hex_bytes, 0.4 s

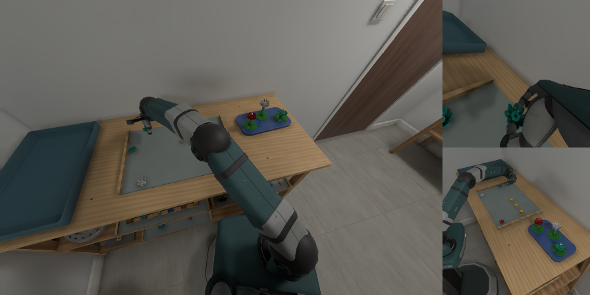R -382 560 542, -18 98 -11, -50 0 86, 21, tips 17 22 107, 17 70 108, 6 45 63. Camera 615, 0 80 61, 100 0 0

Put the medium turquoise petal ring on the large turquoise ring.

3E766B62E7AB801951F18800800800800800800800800800
